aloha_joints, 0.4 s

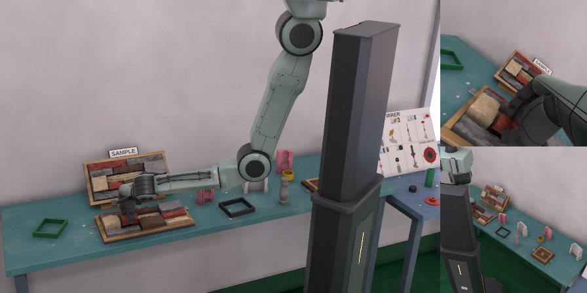R joints -38 9 72 -53 -67 83, 589 193 871, 23 -13 -96, 83 -48 26, 22, tips 19 29 149, 31 70 150, 8 70 150, -13 51 68. Torso joints 828. Base. Camera -587 1273 1802, 54 -74 -39, -80 -59 2
[-0.657, 0.164, 1.258, -0.917, -1.173, 1.450, 0.19, 0.019, 0.029, 0.149, 0.031, 0.070, 0.150, 0.008, 0.070, 0.150, -0.013, 0.051, 0.068, 0.828, 0.000, 0.000, 0.000]

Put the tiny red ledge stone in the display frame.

[-0.661, 0.167, 1.228, -0.926, -1.159, 1.475, 0.07, 0.021, 0.053, 0.142, 0.029, 0.058, 0.146, 0.007, 0.059, 0.145, -0.013, 0.051, 0.068, 0.828, 0.000, 0.000, 0.000]
